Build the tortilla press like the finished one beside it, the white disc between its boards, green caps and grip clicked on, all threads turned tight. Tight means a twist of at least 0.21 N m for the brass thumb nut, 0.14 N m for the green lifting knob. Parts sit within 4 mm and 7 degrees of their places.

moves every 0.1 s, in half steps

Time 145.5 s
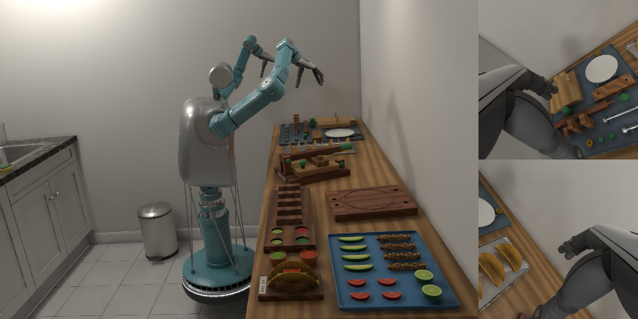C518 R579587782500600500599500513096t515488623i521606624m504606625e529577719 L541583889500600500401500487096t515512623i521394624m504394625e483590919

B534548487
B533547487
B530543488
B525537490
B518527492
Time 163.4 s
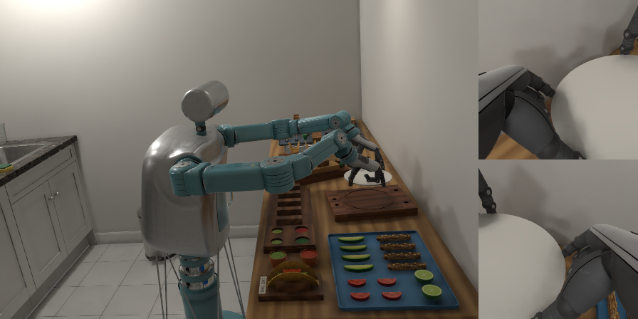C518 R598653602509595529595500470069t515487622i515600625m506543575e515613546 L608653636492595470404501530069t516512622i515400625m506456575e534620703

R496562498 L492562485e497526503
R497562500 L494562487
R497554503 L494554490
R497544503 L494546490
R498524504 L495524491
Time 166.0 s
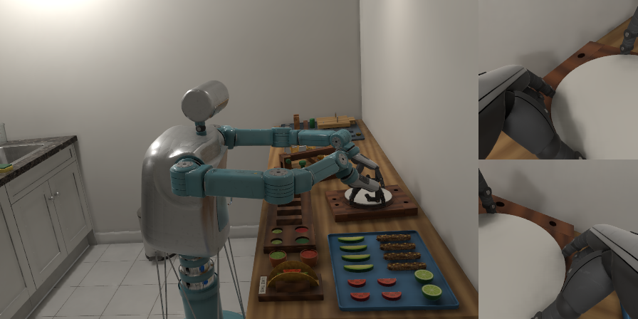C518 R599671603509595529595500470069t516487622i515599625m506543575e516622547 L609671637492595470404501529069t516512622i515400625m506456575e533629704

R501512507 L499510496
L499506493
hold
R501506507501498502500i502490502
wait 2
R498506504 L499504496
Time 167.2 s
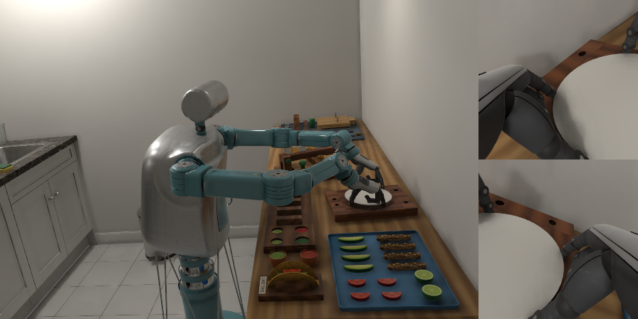C518 R598672602510595529596499471067t518489622i518599626m506543575e515623546 L609672638492595470405502530067t518511622i517402626m506456575e533630705

R500502503i499491502 L499500498
R499502508t501502500 L496500493t501498500i500507501
R501504510 Lt501498500
R499504508i500494501 Lt501498500
R497500503 L499498498
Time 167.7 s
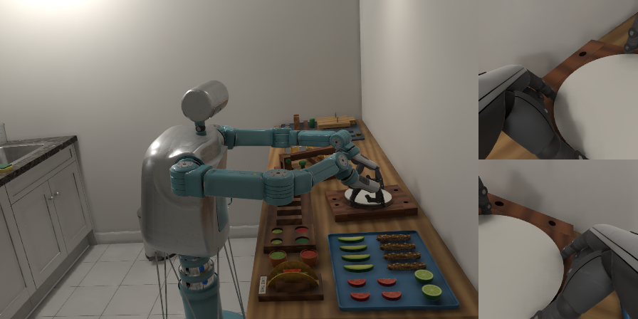C518 R599671602510595529596499471064t516491622i515596626m506543575e515623546 L609671638493595470404502529065t517510622i515404626m506456575e532630705

R496494495i500495501 L501492504
R494478487 L503476513
R493462480i500498500 L506458519
R494454478t499499501i500505499 L506452519t501500501i500495500
R495456483t497497501i500512497 L506458516t498503501i499487498
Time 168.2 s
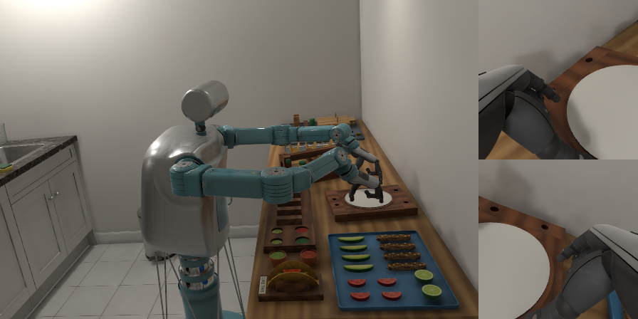C518 R597664599509595529596500471062t518492622i515593627m506543575e514619542 L610664641492595470405502530061t518508622i517409627m506456575e533627706

R498474491t497496501i500512497 L504474510t497504501i499486497
Ri500509498
hold
hold
hold
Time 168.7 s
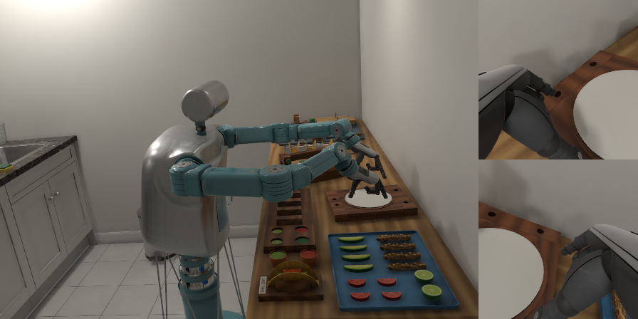C518 R597661598509595529596500471072t516488623i515606624m506543575e514617541 L610661642492595470405502530072t515512623i516395624m506456575e533625707

R495500494493494501500 L505500506507492499500
R487502488484486503500 L511502512517486498500
R479502482474476504500 L515502517527478498500e507470481
R475502477469470504500 L518506524533472498500
R475508477469470504500 L521508524533470495500
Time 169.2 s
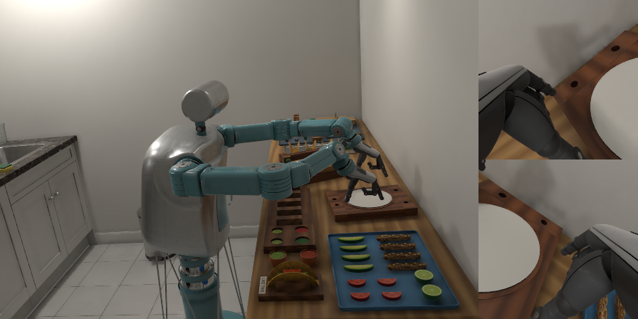C518 R592662593503599511599499489072t515488623i515606624m506543575e513615539 L614662647498599489401499512072t515512623i516395624m506456575e534620703

R479516479471474504500 L517516520529474496500
R487524488483484502500 L511522512519486497500
R495526497 L504526505
R498518501 L500520500
hold
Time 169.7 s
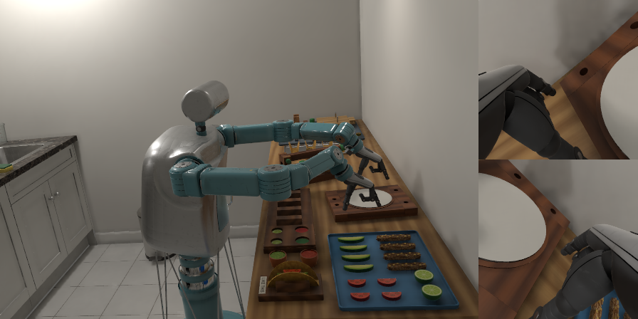C518 R589667590501600501600499499072t515488623i515606624m506543575e512615538 L616667650500600500400500503072t515512623i516395624m506456575e535620698

hold
hold
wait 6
R500518497498502501500 L500516503
R502534496 L500534506
R502542496498502501500 L501544504500498500500
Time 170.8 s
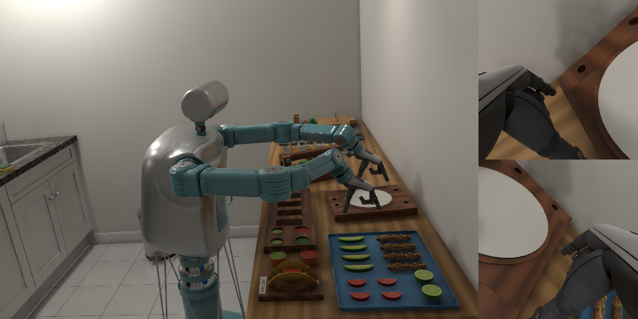C518 R589670590500600500600500498072t515488623i515606624m506543575e513617538 L616670650500600500400500503072t515512623i516395624m506456575e535622698

R502540499 L501540502
R500530503 L499528496
R501520507 L499518493
R502508511 L499508490
R501504513 L501504489
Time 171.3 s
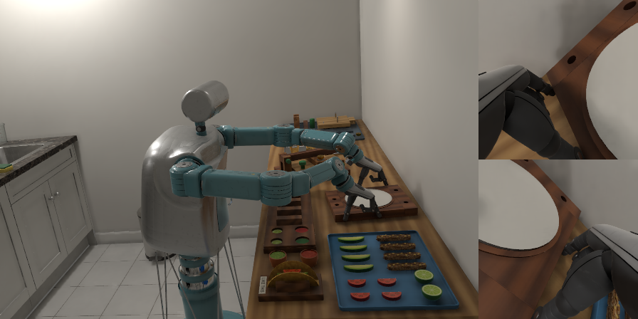C518 R590677591500600500600500497072t515488623i515606624m506543575e513620540 L616677649500600500400500502072t515512623i515395624m506456575e535626697

R499500508 L501502492
hold
Li501499500
Ri502500500 Lt502500500
R498500504 L498500494t503500500
R489500499501500502500t502500500i503500500 L491500487500504500500i502499500
R477500489501504502500i503501500 L483500475500506500500t504500500
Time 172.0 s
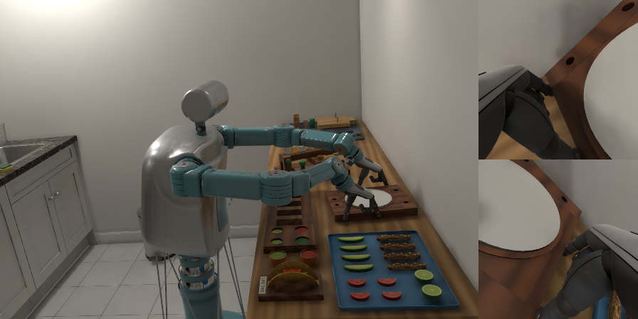C518 R589677591500600500600500497072t514488623i514606623m506543575e513620540 L616677649501600500400501503071t513511623i514394623m506456575e535626696

R469500480500504500500t502500500 L477502464500506500500
R466500474500504500500 L473502457500508500500t506502500i504502501e502496496
R466500474500506500500t499500500i499500500 L472500450498510501500i506503502e500494494
R466500474500506500500t499500500 L470500444498510501500t509503499i507506503
R468500472500506500500 L468500445498510501500t510503499i508506503
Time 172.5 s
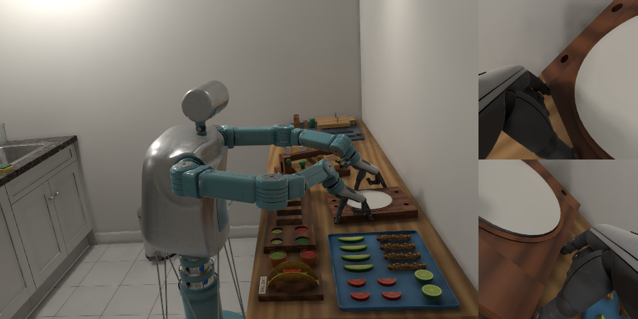C518 R581677586500600500600500492072t515488623i516606624m506543575e509620531 L611677643501600500400501506073t512511623i511390621m506456575e535625697

R468500472500506500500 L468500448498510501500t510503499i508507504
R469500477500506500500 L469500450498510501500t507503499i509507504
R473500478 L472500453500510500500t509502499i509507504
R481500485501502502500 L479502460t505501499i510508504
Rt502499500 L485502471498508501500t508501499i509508504
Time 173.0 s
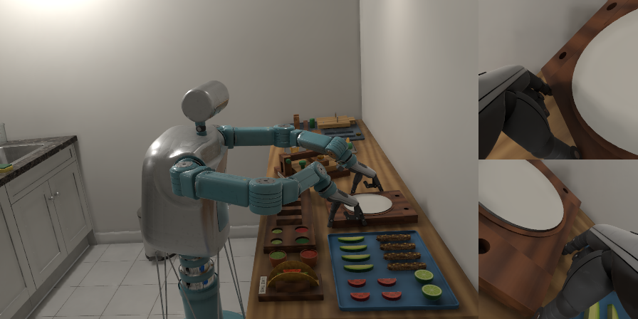C518 R573677580500600500599500488072t514488623i516606623m506543575e504620524 L606677636502600500400502510072t516512622i514393623m506456575e535625695

Lt503501499i509508503
Lt502501499
Lt503501499i508508503
R502498496500502500500t502503501 L492502488500508503500t500501500i507506503
R501498489i501500500 L493500495498510501500t500501499
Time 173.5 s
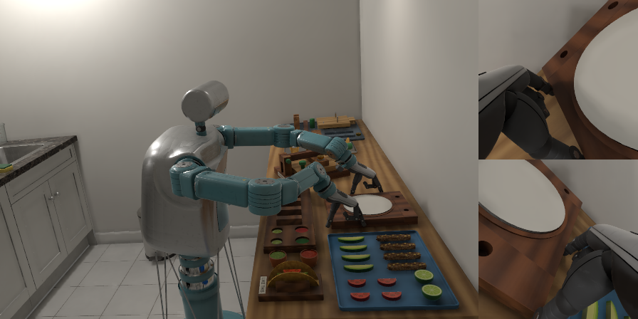C518 R573677579500600500599500487074t515485622i515605624m506543575e504619524 L606677635502600500401502511072t518512621i517395624m506456575e535626696

R499482487499502498500t501504501 L494484500500510500500t498500500
R499458490t501504501 L496462498t496500501
R499448496t500503501 L499446498t498500502i504501500
R500454497t499500500 L499448498t498499501
R500470497t499499500 L500468500t502500501i496495498
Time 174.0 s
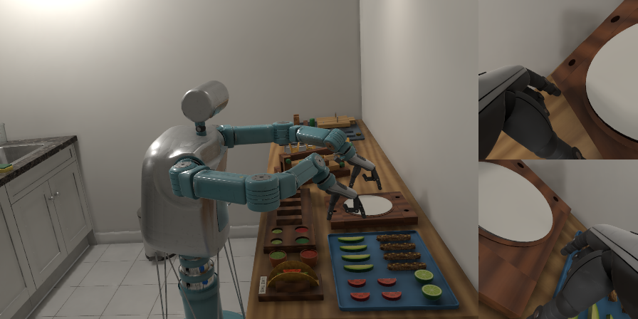C518 R573668577501600500599499486070t516489623i515605624m506543575e503615522 L605668636502600500401502515069t515512623i523401626m506456575e535622697

R500486500 L501486502t501500500i494494498
Rt500499500 Li493495498
Lt499500500
hold
hold
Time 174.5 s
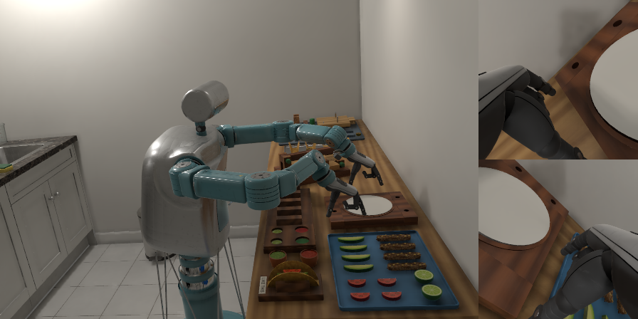C518 R573666577500600500599500486071t515488623i515605624m506543575e503614522 L605666636502600500401502515072t515513623i516394624m506456575e535621698

L496500498500504500500
L481498490503514503500
L463498479504528507500e498490510
L443494468508546509500
L426492461509558511500
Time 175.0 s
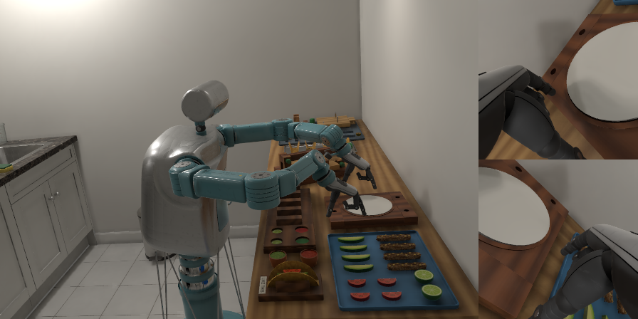C518 R573666577500600500599500486072t515488623i515605624m506543575e503614522 L596665631497600504408496540072t515513623i515394624m506456575e535619700

L416492456511564512500
L415494455509566513500
L415492452509566513500
L415492452510566515500
L418492455511564512500e505492469
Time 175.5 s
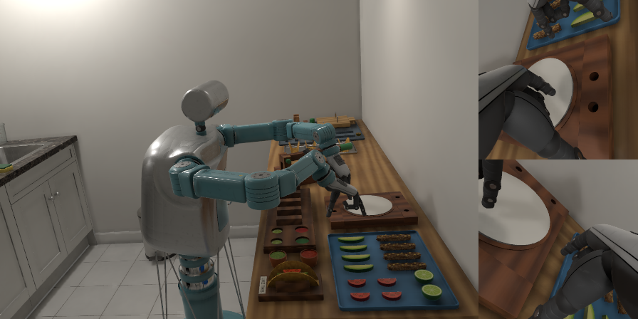C518 R573666577500600500599500486072t515488623i515605624m506543575e503614523 L573663619492598517448481583072t515513623i515394624m506456575e535619698

L425496460509558511500e504492468
L448512474507540508500
L475524487502520506500
L492520497
L499508498
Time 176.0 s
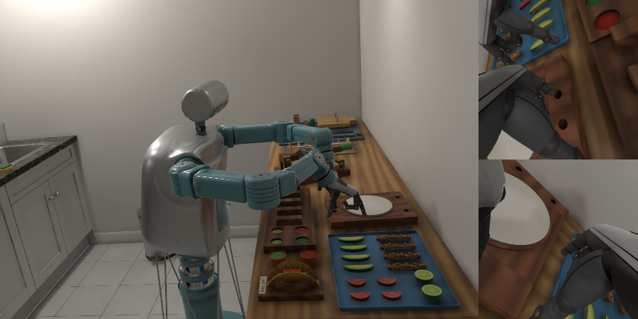C518 R573666578500600500599500486072t515488623i515605624m506543575e503614523 L564666615493597523471476593072t515513623i515394624m506456575e535620693

hold
hold
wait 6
L498510501502500499500
L497522503
L497526503
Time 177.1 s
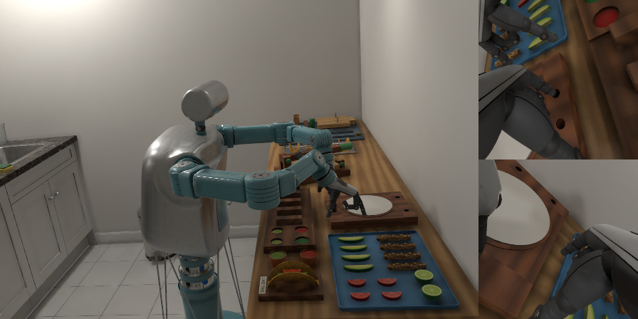C518 R573666577500600500599500486072t515488623i515605624m506543575e503614523 L563668615493597523471476593072t515513623i515394624m506456575e535621693

L498522501
L500518500
L500516500
L500510500
hold
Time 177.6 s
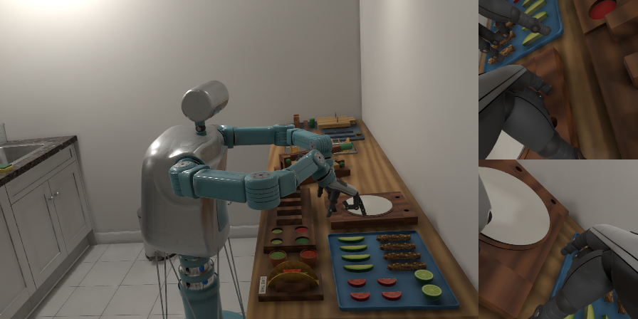C518 R573666577500600500599500486072t515488623i515605624m506543575e503614523 L563673615493597523471476593072t515513623i515394624m506456575e535624693

hold
L490500501
L480500504500502500500
L473502505
L469502504
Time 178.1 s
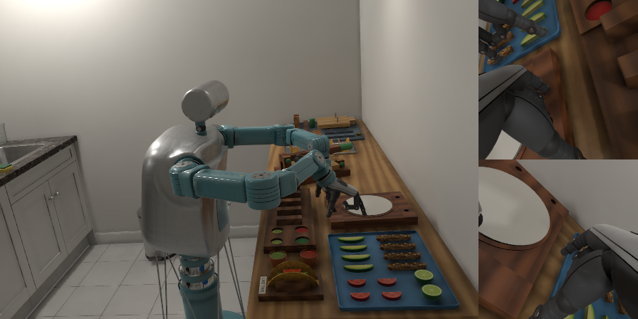C518 R573666577500600500599500486072t515488623i515605624m506543575e503614523 L561673616493597523470476592074t515513623i511390621m506456575e535624695

L464502505i505505503
L461502505501504504500i506508504
L460502503501506504500i507510505
L463502500i508512506
L470502499i508513506
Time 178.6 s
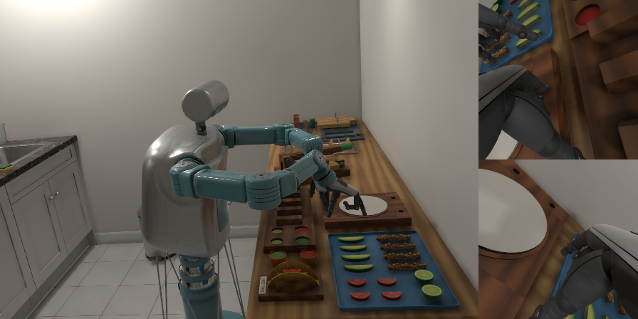C518 R573666577500600500599500486072t515488623i515605624m506543575e503614522 L555673617493597523469476592075t515513623i510389620m506456575e534624698

Li509514506
Li509513505
Li510513505
Li510511504
Li510510504
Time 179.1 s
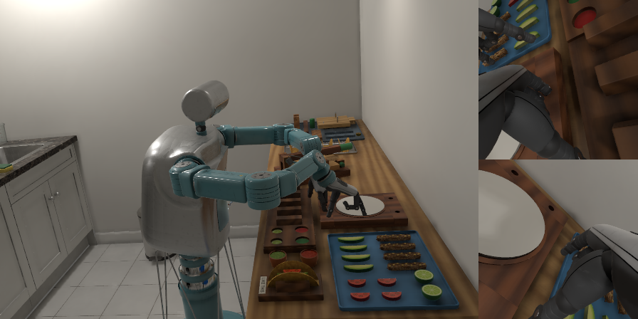C518 R573666577500600500599500486072t515488623i515605624m506543575e503614522 L554673617493597523469476592072t515513623i514395624m506456575e534624699

hold
Li508508503
hold
hold
Li504505501
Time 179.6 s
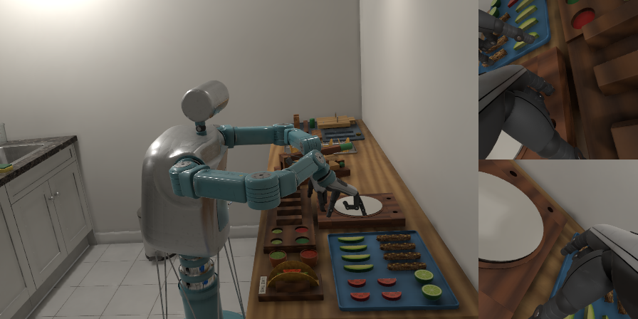C518 R573666577500600500599500486072t515488623i515605624m506543575e503614523 L554673617493597523470476592070t515513623i518398625m506456575e534624699

Li504504501
hold
hold
Li503504501
hold
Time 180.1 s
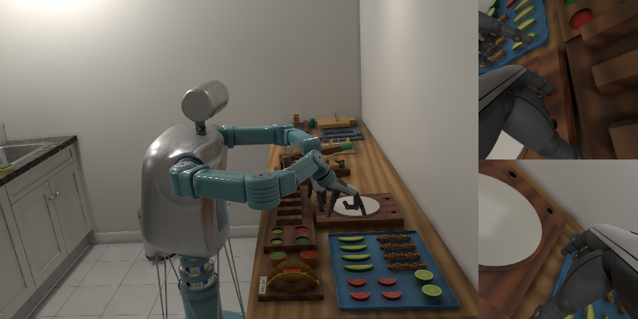C518 R573666577500600500599500486072t515488623i515605624m506543575e503614523 L553673617493597523471476592070t515513623i520400626m506456575e534625699

Li501504501
Li501504501
Li500504501
hold
Li499504500
hold
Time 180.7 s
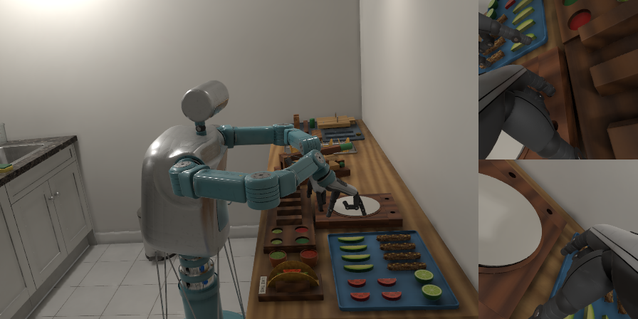C518 R573666577500600500599500486072t515488623i515605624m506543575e503614522 L553673617492597523471475593068t515513623i519404626m506456575e534625698

Li498503500
hold
Li497503501
L496500501
L489500502
L490500504500502500500i499503500e501490504
L500500503500504500500e501492502
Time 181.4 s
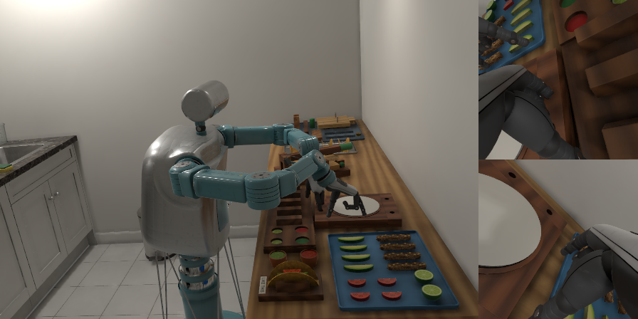C518 R573666577500600500599500486072t515488623i515605624m506543575e503614522 L551673617493597523472476593068t515513623i514404626m506456575e534624699

L511498501500506500500
L518498503500506500500i501503501
L518498503
Li500502500
hold
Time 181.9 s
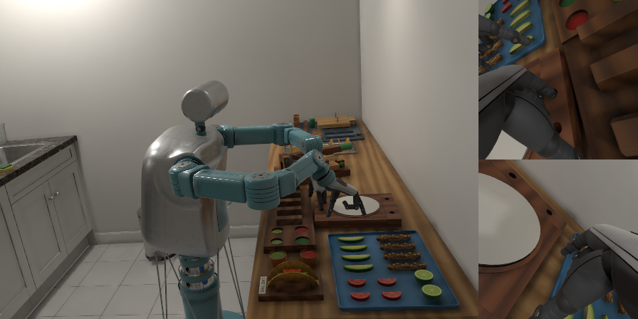C518 R572666577500600500599499486072t515488623i515605624m506543575e503614522 L554673617493597524476476594066t515513623i516407627m506456575e534624698

Li499500500
Li499502501
Li499502501
Li499499499
hold
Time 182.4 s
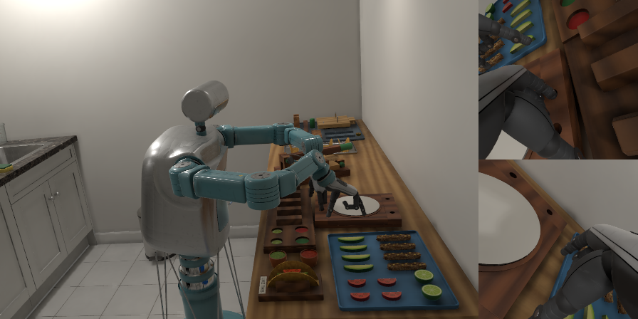C518 R573666577500600500599500486072t515488623i515605624m506543575e503614522 L554673618493597524476476594066t515513623i516407627m506456575e535624698

Li498496499
Li498498500
Li498499500
Li498497499
hold
Li499496499
hold
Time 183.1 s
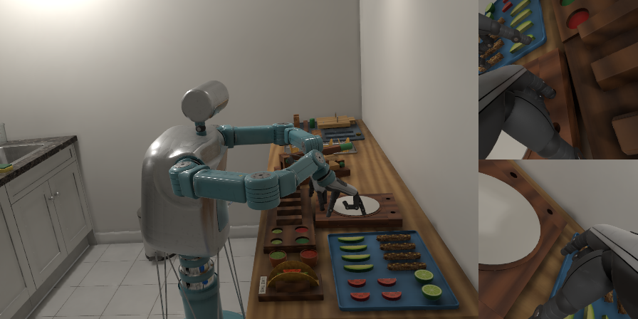C518 R573666578500600500599500486072t515488623i515605624m506543575e503614522 L554673618493597524476475594067t515513623i515404626m506456575e534624698

hold
Li499497499
hold
hold
Li500498499
hold
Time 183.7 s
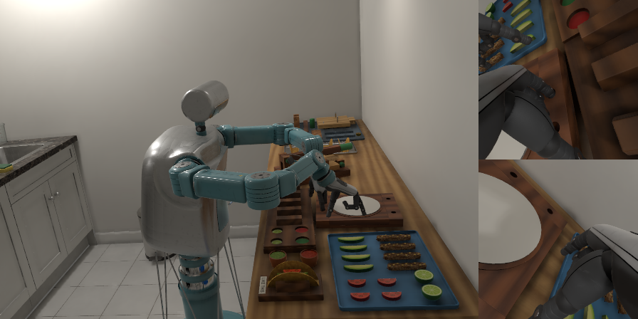C518 R573666577500600500599500486072t515488623i515605624m506543575e503614522 L555673618494597524476475594068t515513623i515403625m506456575e535624698

Li500499500
Li500502501
hold
Li500498500
Li500493498
L500494503i500492498
L501482504i500492497
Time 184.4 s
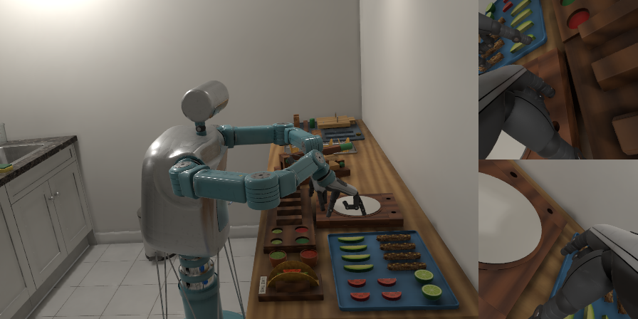C518 R573666578500600500599500486072t515488623i515605624m506543575e503614522 L554673618493597524475475594070t515513623i515400625m506456575e534624699

L503470503i500493497
L501464502i499493497
L501462502i499494498
L501464504i499499500
L500476503i500502501
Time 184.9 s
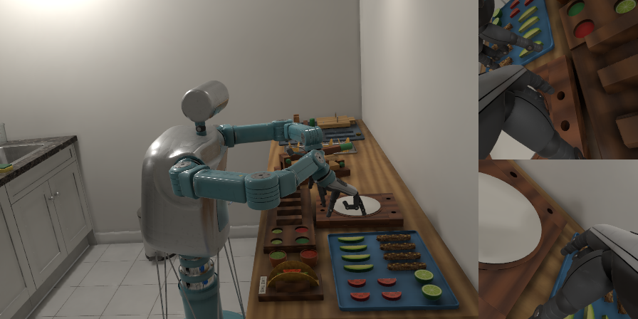C518 R573666577500600500599500486072t515488623i515605624m506543575e503614522 L555664619494597524475476594074t515513623i515391622m506456575e535619699

hold
L500498500i500502501
hold
hold
hold
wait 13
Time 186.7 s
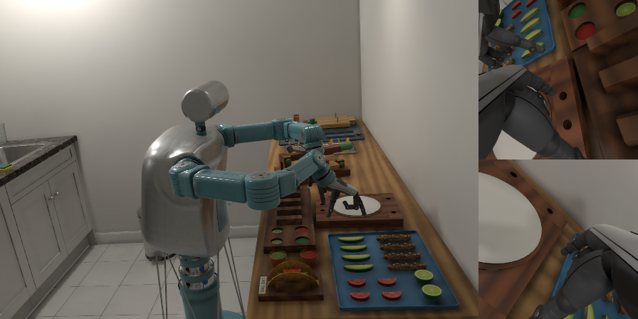C518 R573666577500600500599500486072t515488623i515605624m506543575e503614522 L555662619494597524475476594072t515512623i515394624m506456575e535619699

R491488492 L504484505495496497500
R479472482 L506464510490490495500
R465454472 L509444516483486493500
R457444469 L511432519481482493500
R453438464 L514430522479480492500e489474545
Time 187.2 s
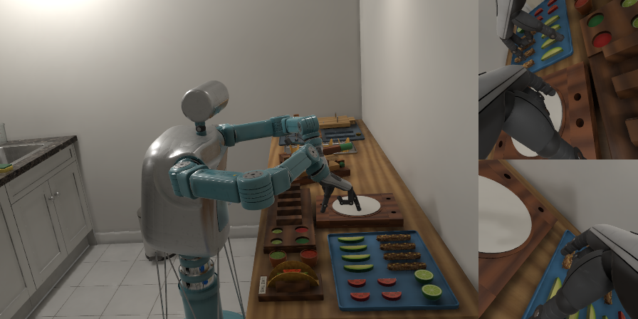C518 R566658572501600500599499486072t515488623i515605624m506543575e497610516 L557652622496599512465487593072t515512623i515394624m506456575e533616706

R450436461 L513434521481482493500
R451440463 L509450516485486495500
R457446466 L506466510489490496500
R468460475 L504482505496494498500
R478474484
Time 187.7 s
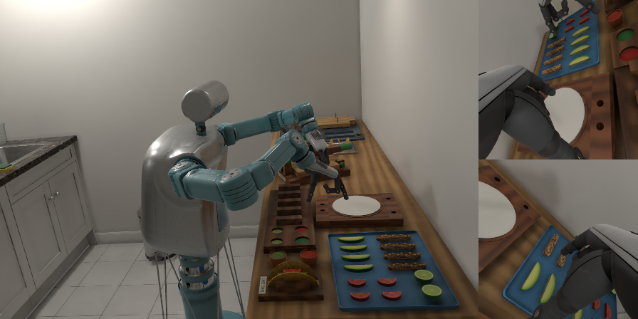C518 R554643564501600500599499486072t515488623i515605624m506543575e486605508 L559640625500600500454500589072t515512623i515394624m506456575e531612714

R491486492
hold
R500500500
hold
hold
B501503502
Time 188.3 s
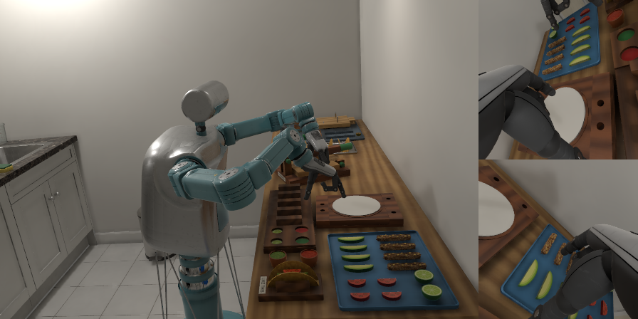C518 R553641563500600500599500486072t515488623i515605624m506543575e485604507 L559640625500600500454500589072t515512623i515394624m506456575e531612713

B503507505
B506512508
B508518512
B510524515
B512528519
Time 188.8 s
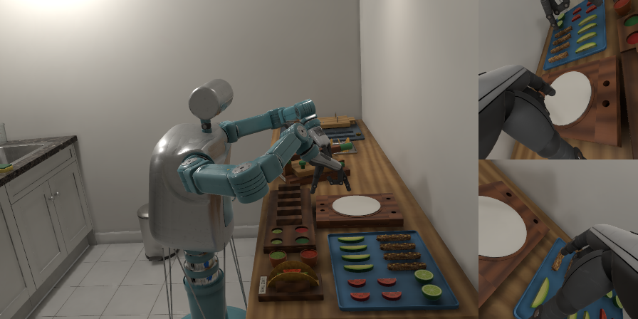C518 R561641577500600500600500490072t515488623i515605624m506543575e494604517 L565640639500600501450500587072t515512623i515394624m506456575e533612724

B514533522
B516538525
B518542528
B519546531
B520550533
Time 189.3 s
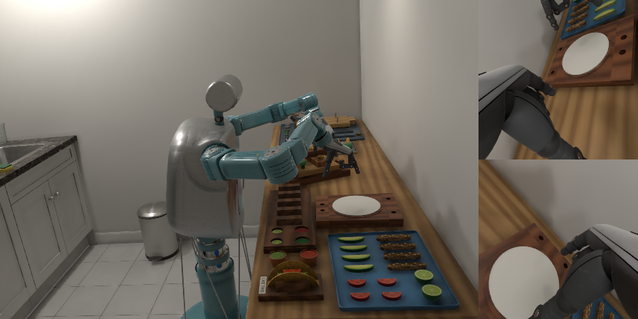C518 R578641613500600500600500501072t515488623i515605624m506543575e517604545 L575640676500600500441500581072t515512623i515394624m506456575e534612755

B522553535
B523556537
B524559539
B525561541
B526563542
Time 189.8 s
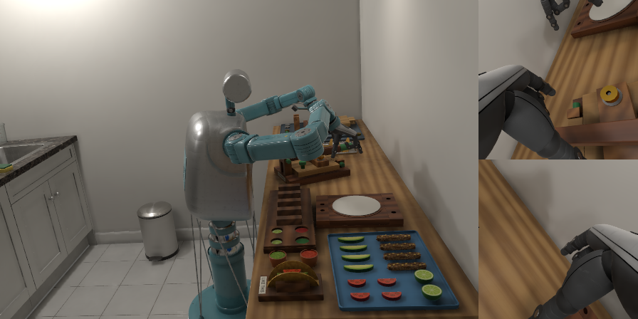C518 R596641667500600500599500516072t515488623i515605624m506543575e545604589 L584640728500600500430500571072t515512623i515394624m506456575e531612800

B526565543
B527566544
L498500501 B527567544
B527567544
B526566544
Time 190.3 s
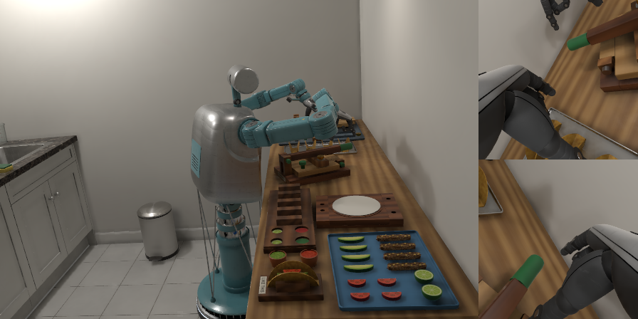C518 R606641731500600500595500533072t515488623i515605624m506543575e569604645 L583640789500600500419500558072t515512623i515394624m506456575e519612850

B526565544
B526564543
B526563541
B525561540
B524559539
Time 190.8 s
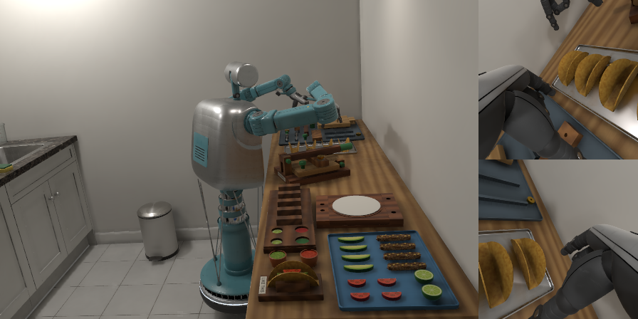C518 R605641792500600500588500547072t515488623i515605624m506543575e582604702 L573640846500600500410500544072t515512623i515394624m506456575e500612896

B523556537
B521552535
B520548533
B519544530
B517541527
